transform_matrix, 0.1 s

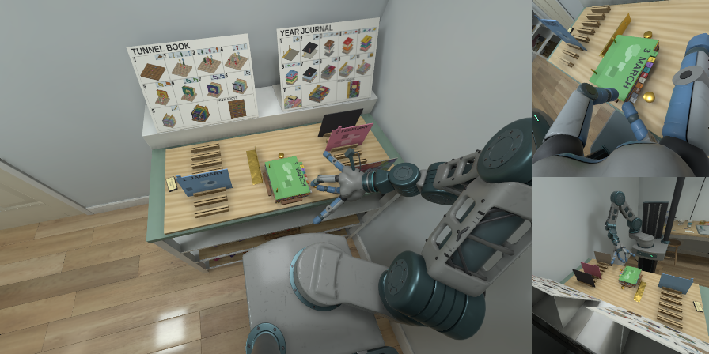R 336 -89 97, 41 65 -64, -12 -66 -74, 16, tips 0 -17 157, 122 0 140, 0 17 157, -123 0 139. Base. Head -10 58. Camera 7 151 739, 52 -9 -85, -17 -99 0
matrix: 0.902 -0.122 0.415 0.336 -0.386 -0.658 0.646 -0.089 0.194 -0.743 -0.641 0.097; gripper: 0.016; thumb: 0.000 -0.017 0.157; index: 0.122 0.000 0.140; middle: 0.000 0.017 0.157; ring: -0.123 0.000 0.139
base: 0.000 0.000 0.000
head: -0.173 1.013

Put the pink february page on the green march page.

matrix: 0.936 0.005 0.351 0.354 -0.211 -0.792 0.572 -0.095 0.281 -0.610 -0.741 0.116; thumb: 0.000 -0.018 0.157; index: 0.124 0.000 0.138; middle: 0.000 0.018 0.157; ring: -0.124 0.000 0.139
